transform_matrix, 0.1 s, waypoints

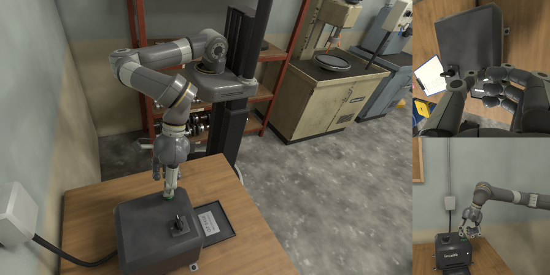R 414 537 174, 20 32 -92, -10 -93 -35, 0, tips 0 -1 176, 30 14 132, 0 14 132, -30 14 132. Camera 499 904 715, -35 -67 -66, -92 39 9
matrix: 0.973 -0.105 0.204 0.414 -0.168 -0.932 0.321 0.537 0.157 -0.347 -0.925 0.174; gripper: 0.000; thumb: 0.000 -0.001 0.176; index: 0.030 0.014 0.132; middle: 0.000 0.014 0.132; ring: -0.030 0.014 0.132

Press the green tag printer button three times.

matrix: 0.973 -0.105 0.207 0.407 -0.168 -0.934 0.315 0.527 0.161 -0.341 -0.926 0.221; thumb: 0.000 0.000 0.176; index: 0.030 0.015 0.132; middle: 0.000 0.015 0.132; ring: -0.030 0.015 0.132
